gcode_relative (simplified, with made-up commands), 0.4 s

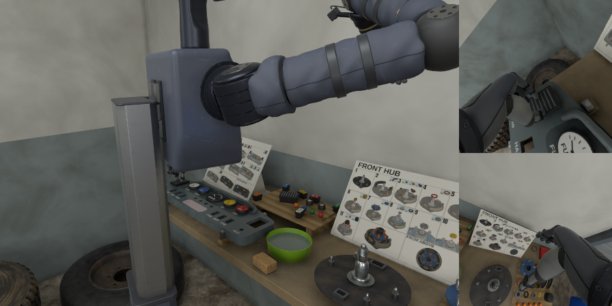R 490 -166 1439, 0 0 -100, 100 0 0, 96, tips 15 -12 123, 21 106 124, 4 106 125, -13 107 122, -28 104 102. L 172 725 936, 0 0 -100, 26 -97 0, 14, tips 15 -25 124, 15 -66 125, 6 -44 74, -10 -40 66, -21 -39 59. Base. Camera -215 -794 1492, 39 88 -27, 91 -41 -3

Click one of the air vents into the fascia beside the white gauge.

T1 G91 G1 X-1.6 Y-5.6 Z-1.3 A0.2 B-0.1 C0.0 S96.0
T2 G91 G1 X-0.5 Y-0.4 Z-13.6 A0.0 B0.0 C0.0 S19.3
T2 M100 (thumb) -1.0 7.6 1.6
T2 M100 (index) -1.6 -10.2 2.1
T2 M100 (middle) 0.0 -0.2 1.6
T2 M100 (ring) -0.2 0.0 1.7
T2 M100 (little) -0.9 0.0 0.5
